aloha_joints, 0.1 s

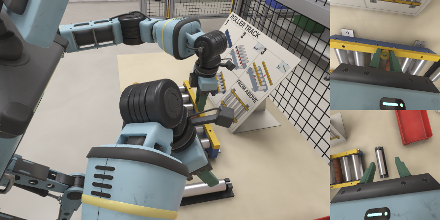R joints 115 44 -56 119 -112 102 58, 550 -203 176, 53 6 -85, 10 -99 0, 55. L joints 128 19 -85 70 -88 97 53, 618 113 82, -1 0 -100, 2 -100 0, 24. Torso joints 296. Base. Camera 425 -473 564, 10 76 -65, 99 -10 4
[2.228, 0.332, -1.487, 1.222, -1.539, 1.694, 0.918, 0.22, 2.007, 0.775, -0.973, 2.071, -1.963, 1.787, 1.009, 0.50, 0.296, 0.000, 0.000, 0.000]

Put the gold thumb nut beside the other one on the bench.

[2.234, 0.336, -1.485, 1.229, -1.540, 1.699, 1.382, 0.13, 2.007, 0.774, -0.973, 2.072, -1.963, 1.788, 1.010, 0.50, 0.296, 0.000, 0.000, 0.000]
